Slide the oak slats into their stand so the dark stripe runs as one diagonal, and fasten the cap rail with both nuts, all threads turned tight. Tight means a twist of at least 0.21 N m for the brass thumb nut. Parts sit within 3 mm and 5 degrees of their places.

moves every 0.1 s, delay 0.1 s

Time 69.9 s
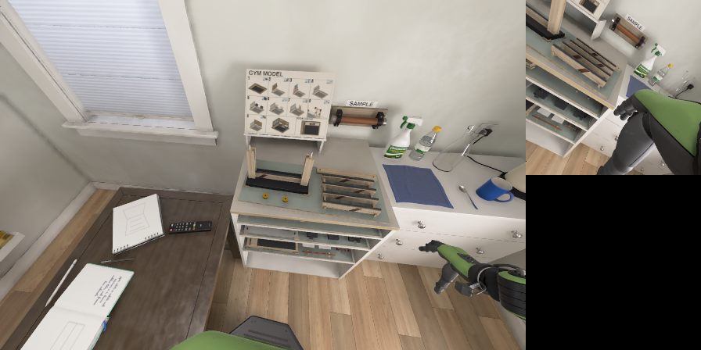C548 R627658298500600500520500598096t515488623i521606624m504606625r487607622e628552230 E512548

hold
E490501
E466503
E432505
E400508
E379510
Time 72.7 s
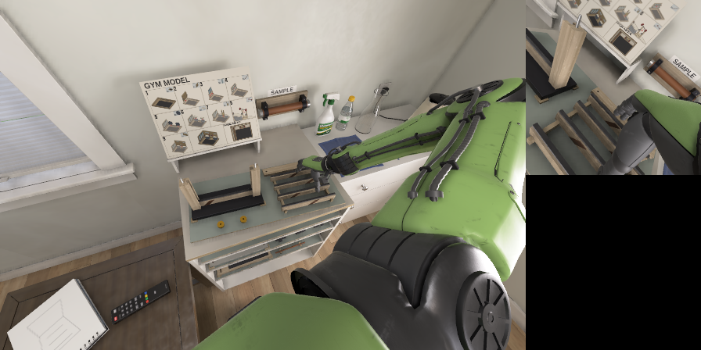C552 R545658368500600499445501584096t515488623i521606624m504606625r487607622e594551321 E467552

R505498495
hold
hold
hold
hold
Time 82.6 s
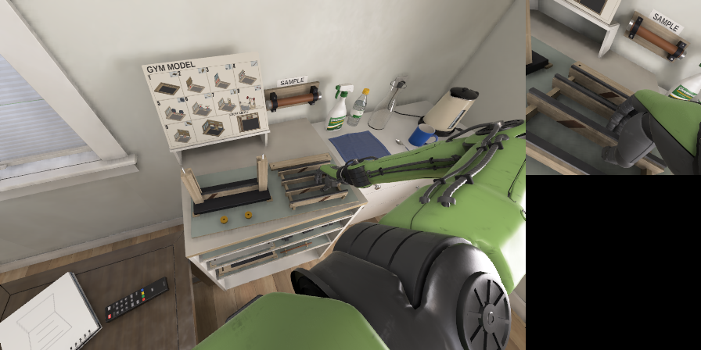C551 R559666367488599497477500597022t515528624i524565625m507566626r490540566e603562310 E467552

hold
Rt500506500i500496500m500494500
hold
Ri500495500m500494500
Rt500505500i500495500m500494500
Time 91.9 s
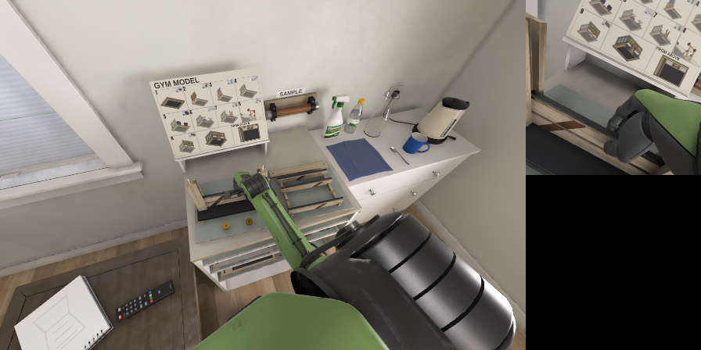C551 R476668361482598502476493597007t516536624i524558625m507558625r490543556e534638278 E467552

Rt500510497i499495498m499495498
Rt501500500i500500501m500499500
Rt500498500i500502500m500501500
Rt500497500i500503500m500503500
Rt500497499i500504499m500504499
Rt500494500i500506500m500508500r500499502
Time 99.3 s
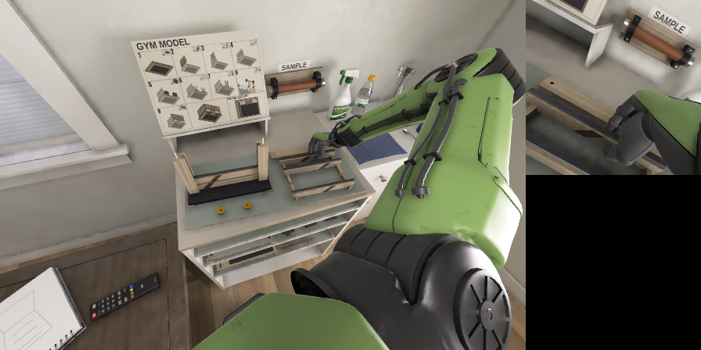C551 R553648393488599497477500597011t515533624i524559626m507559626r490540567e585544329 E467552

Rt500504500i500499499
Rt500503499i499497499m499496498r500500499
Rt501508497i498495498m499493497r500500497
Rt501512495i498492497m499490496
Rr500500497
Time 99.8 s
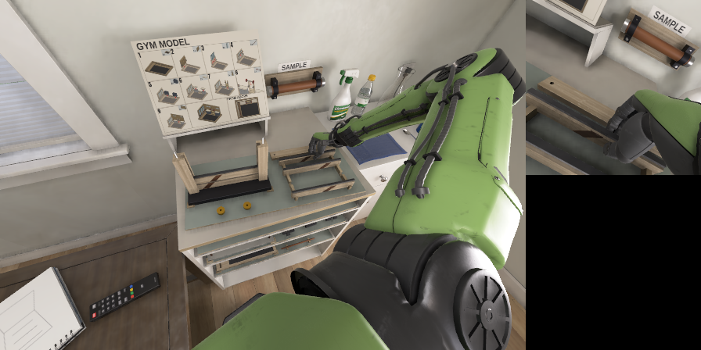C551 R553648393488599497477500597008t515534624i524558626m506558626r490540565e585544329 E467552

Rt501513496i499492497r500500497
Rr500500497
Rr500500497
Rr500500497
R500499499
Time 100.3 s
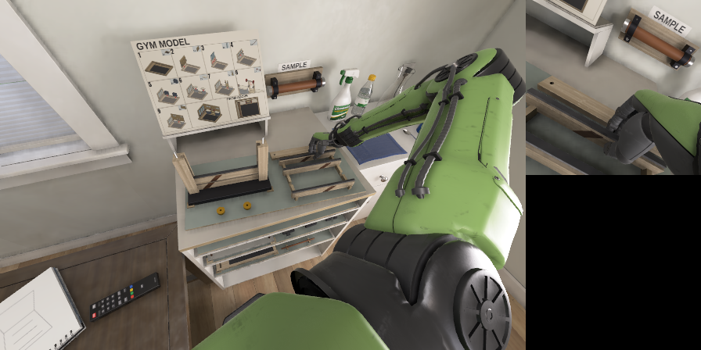C551 R553648393488599497477500597007t515535624i524557625m506557626r490540560e585544329 E467552

R500496499r500501497e500497500
R500490499e500491500
R500483499e500484500
R500477499r500501499e501480499
R500472499e503478498
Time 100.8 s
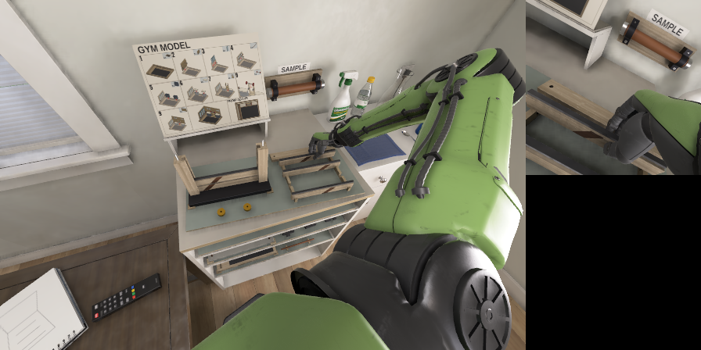C551 R553648393488599497477500597007t515534624i524557625m506556626r490541557e585543329 E467552

R500469500e504477497
R500471499e503478498
R500473498e501477499
R500474498e501478499
R500474498e500477500
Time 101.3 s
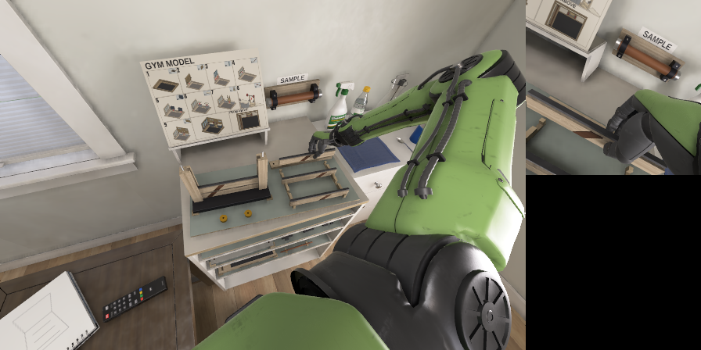C551 R553647393486599498477499597007t515534624i524557625m506556626r490542556e586543328 E467552

R500474498e501477500
R501474498e501477499
R501474498e501477500
R500474498e500477500
R500474498e500477500
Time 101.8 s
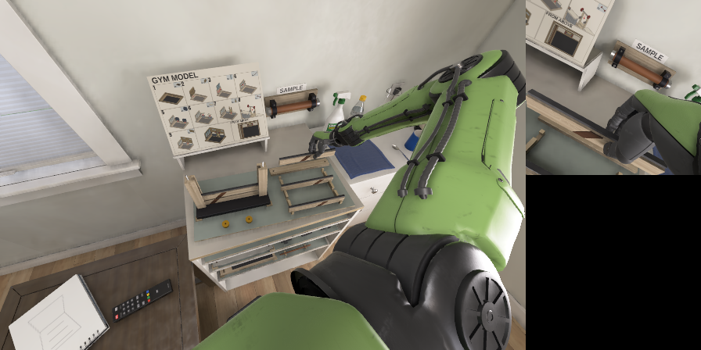C551 R553647393486599498477499597007t515534624i524557625m506556626r490542556e586543328 E467552

R500476498e499477500
R500480498e497477502
R500486499e497483502
R500493500e499492501
Rm500493497r500501499
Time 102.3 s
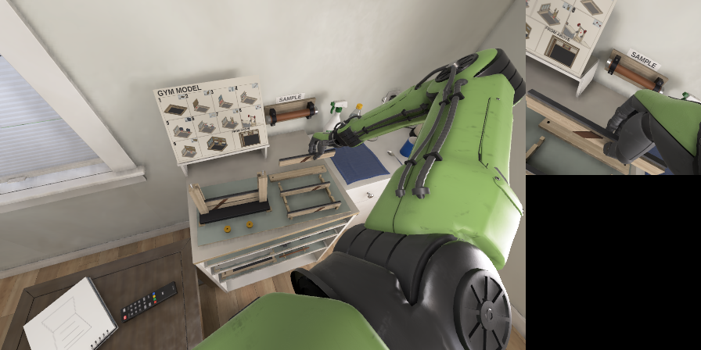C551 R553648393488599497477500597007t515534624i524557625m506556626r490542556e585544329 E467552

hold
hold
hold
R495498495502501501500
R490497491505502503500
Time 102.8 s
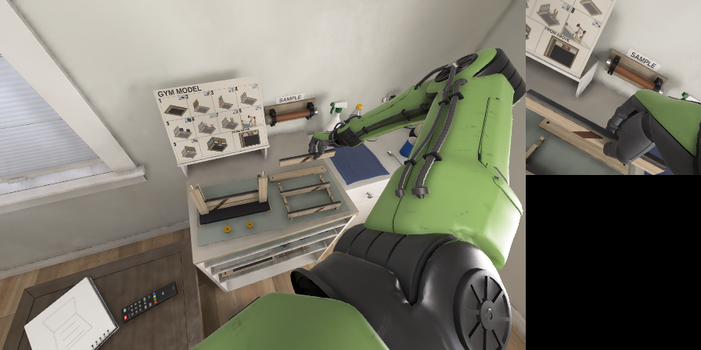C551 R553648393488599497477500597007t515534624i524556625m507557626r490543555e585544328 E467552

R486495485509504504500
R484494481511505505500t501512496i499494498m499494498
R480491477512506505500
R477490476513507505500
R474488478513507504500
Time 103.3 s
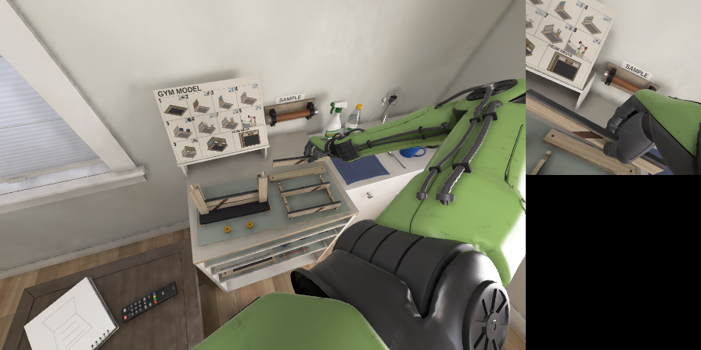C551 R544645385481597516486481597008t515534624i524557625m506557626r490543555e600557314 E467552

R472487480511507503500
R471487482509506502500
R469487484507506501500
R468487486505505500500
R468487487503505499500
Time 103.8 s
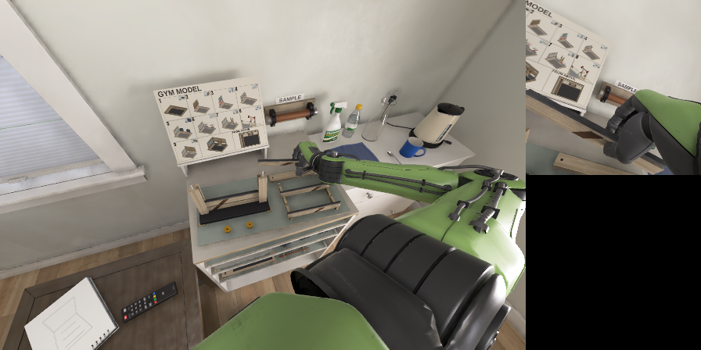C551 R530638376481592535499464593008t515534624i524557625m506557626r490543555e601593296 E467552

R467488488501504499500
R466489489498502499500
R464491489496500498500
R461492489494499498500
R457493488492496499500
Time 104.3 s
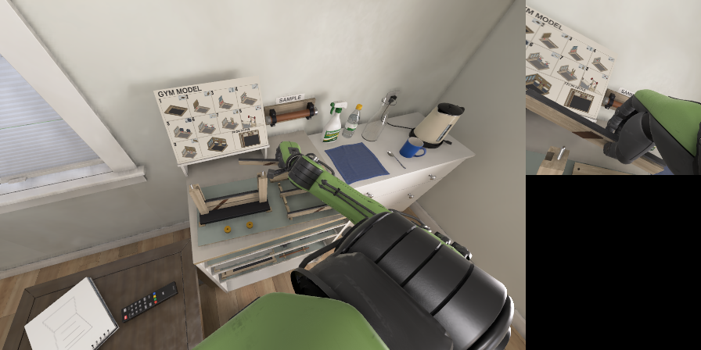C551 R512632370485593534502466594008t515534624i524556625m506557626r490543555e574624291 E467552

R453494489490494499500
R451496490488492499500
R450498491487491499500
R451500491486489499500
R454503493487489498500
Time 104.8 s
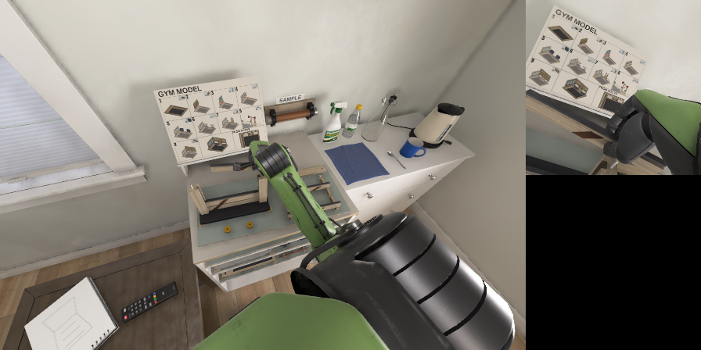C551 R488630364484598512490486598008t515534624i524557625m506557626r490543555e535634294 E467552

R467512495490491498500
R482521497494494498500
R494523499497497499500
R499520499
R501512499
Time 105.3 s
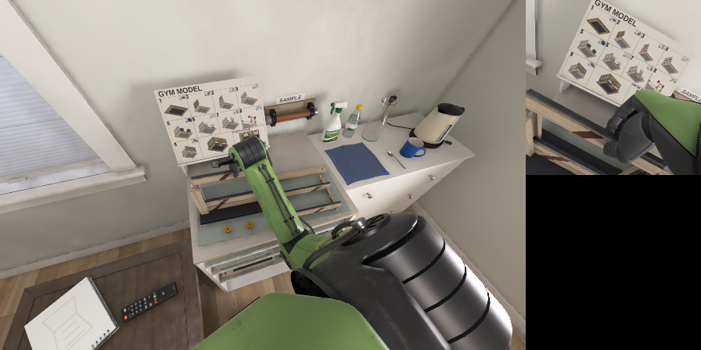C551 R476638361487599497478500597008t515534624i524557625m506557626r490543555e526634292 E467552

R500504500
hold
hold
R501501500501500501500
R501503500502501502500
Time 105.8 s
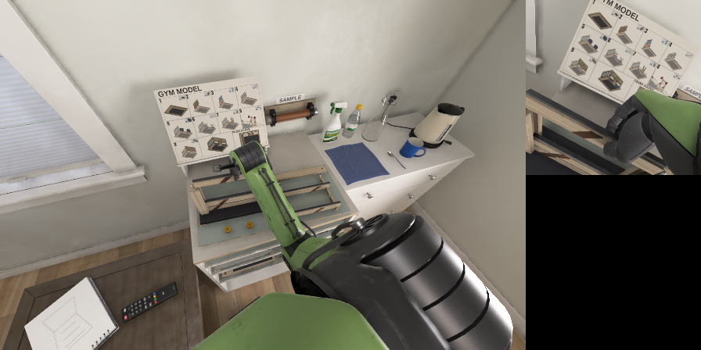C551 R476641361486599498478499598008t515534624i524557625m506557626r490543555e526634291 E467552

R500504499
R500504499
R499504500
R500504500
R500504500
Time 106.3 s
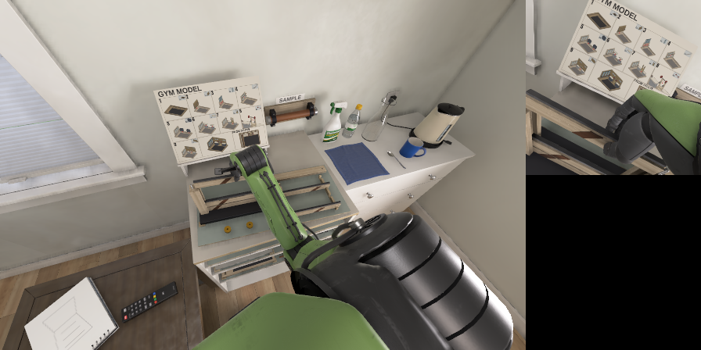C551 R476643362485599499479497598008t515534624i524557625m506557626r490543555e528635289 E467552

R500504500
R500503500
hold
hold
hold
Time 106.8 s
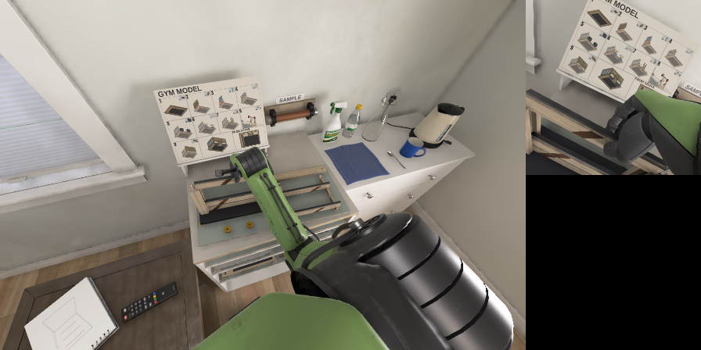C551 R476644362485599499479497598008t515534624i524557625m506557626r490543555e528635288 E467552

Rt502518493i498491497m499491495r500500501
R501501499t502521492i497490497m499489495
R501504500t502522491i497489496
R501509500m500488495
R501514500t502521492
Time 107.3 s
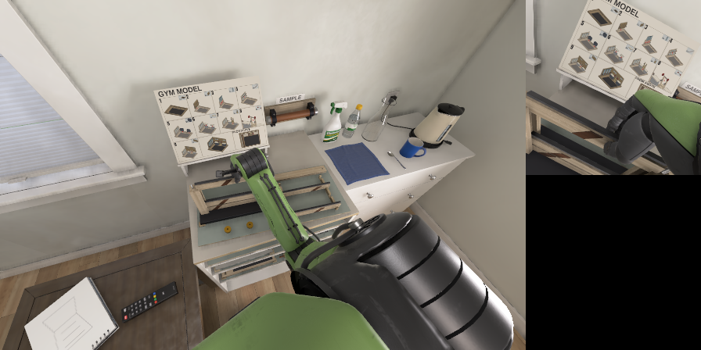C551 R477646362485599499479497598007t515535624i523557626m506557626r490543556e529636288 E467552

R501519500500500501500
R501523500
R501525500
R500526500
R501527500500500501500
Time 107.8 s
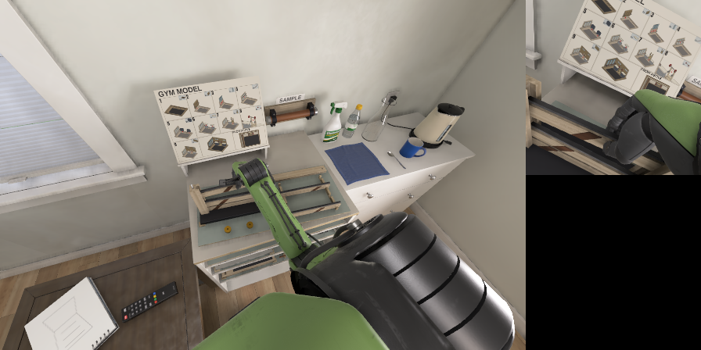C551 R477657362484599499479497598007t516535624i523556626m508556626r490543556e532637283 E467552

R501525500
R500522500
R500518500
R501513500
R500507500
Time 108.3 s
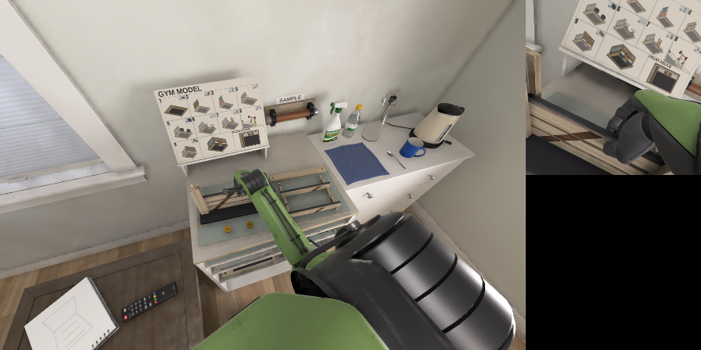C551 R477668362483599499478497598007t516535624i523556626m508556626r490543556e533638280 E467552

hold
hold
R500501500499500500500
hold
hold
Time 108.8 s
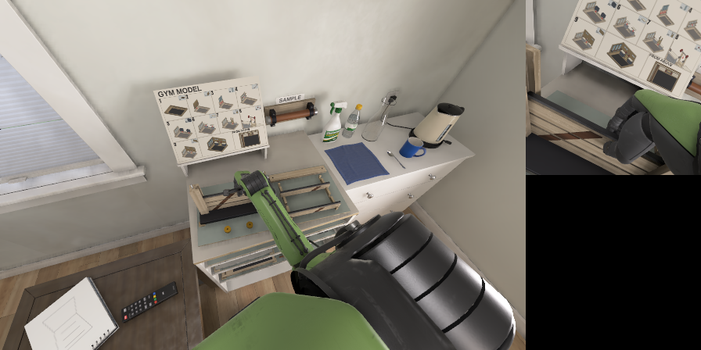C551 R476668362483598499479497598006t516535624i523556626m508556626r490543556e533638280 E467552

Rt500516494i499493497m498492495
Rt500506498i500497499m499497498
Rt500499500i500501500m500501500
R500501500500500500500t500498500i500502500m501502500
Rt500497500i500503500m501503500
R500501500t500496500i500504500m500504500
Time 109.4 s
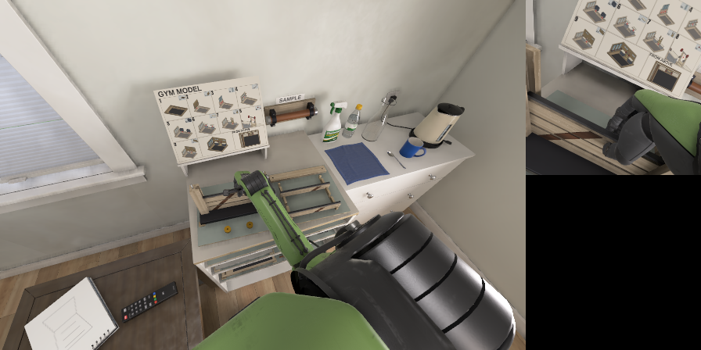C551 R477668361483598499479497598011t516532624i524558626m508558626r490543556e533638280 E467552

Rt500493500i500508500m499510500r500498504
Rt500496500m499507499r500497506
Rr500497507
Rm499501499r500499506
Rm499500500
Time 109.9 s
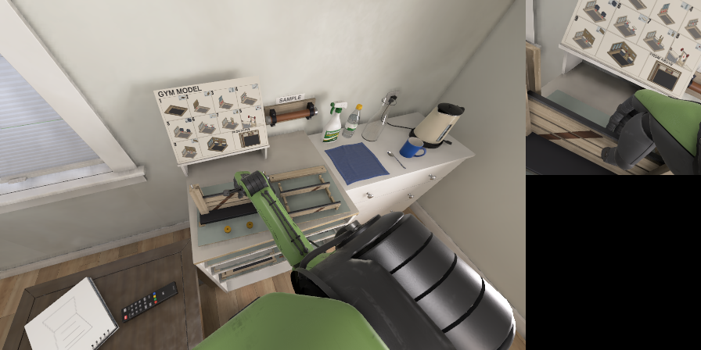C551 R477669361483598499479497598025t515527624i524566625m507567625r490540563e533638280 E467552

hold
hold
R500490500
R500479499t500499500i500499500
R502468493501500500500t500504499i500497499m500498499
